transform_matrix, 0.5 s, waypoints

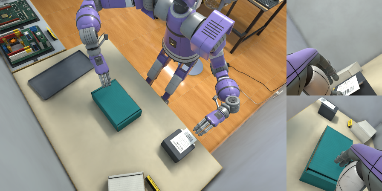R 463 -123 133, -2 -7 -100, 30 95 -7, 96, tips 15 -12 123, 21 106 124, 4 106 126, -13 107 121. L 336 413 112, 71 -13 -69, -68 11 -73, 23, tips 15 -28 124, 21 -66 125, 4 -66 125, -13 -66 121. Base. Camera 799 361 960, -42 -27 -87, -68 73 10
right matrix: -0.954 0.299 -0.020 0.463 0.299 0.952 -0.066 -0.123 0.000 -0.069 -0.998 0.133; gripper: 0.096; thumb: 0.015 -0.012 0.123; index: 0.021 0.106 0.124; middle: 0.004 0.106 0.126; ring: -0.013 0.107 0.121
left matrix: -0.170 -0.679 0.714 0.336 -0.985 0.113 -0.127 0.413 0.006 -0.725 -0.689 0.112; gripper: 0.023; thumb: 0.015 -0.028 0.124; index: 0.021 -0.066 0.125; middle: 0.004 -0.066 0.125; ring: -0.013 -0.066 0.121
base: 0.000 0.000 0.000

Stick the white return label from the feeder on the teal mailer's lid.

right matrix: -0.954 0.299 -0.020 0.464 0.300 0.952 -0.066 -0.123 0.000 -0.069 -0.998 0.133; thumb: 0.015 -0.011 0.123; middle: 0.004 0.106 0.125
left matrix: -0.171 -0.666 0.727 0.371 -0.985 0.112 -0.130 0.408 0.005 -0.738 -0.675 0.080; gripper: 0.022; index: 0.021 -0.066 0.126
